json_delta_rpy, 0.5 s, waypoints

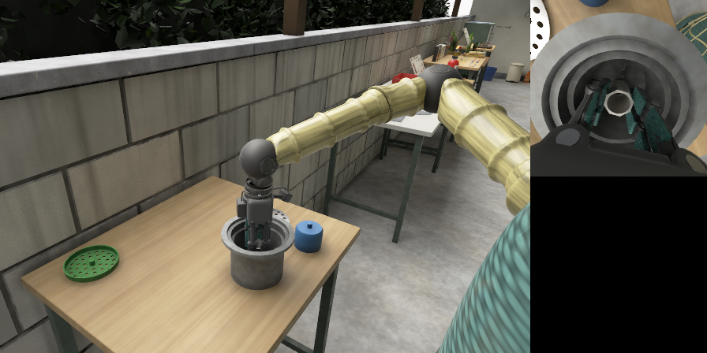R 647 -137 80, 0 0 -100, -79 61 0, 38. Camera 162 380 622, 60 -67 -44, -73 -68 4

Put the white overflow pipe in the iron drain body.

{"arm": {"position": {"x": -0.3, "y": -0.2, "z": -8.8}, "rotation": {"roll": 0.1, "pitch": -0.1, "yaw": 0.0}, "grip": 0.25}}
